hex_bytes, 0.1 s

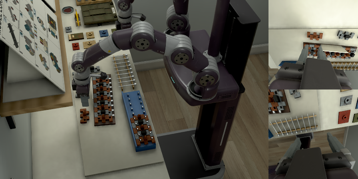R -48 1185 1486, 0 100 0, -22 0 98, 94. L -216 1202 1088, 0 100 0, -2 0 100, 34. Base. Camera 1331, 0 72 69, 100 0 0

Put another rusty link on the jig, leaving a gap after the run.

80080080080080080000080D804818800800800A39800800800
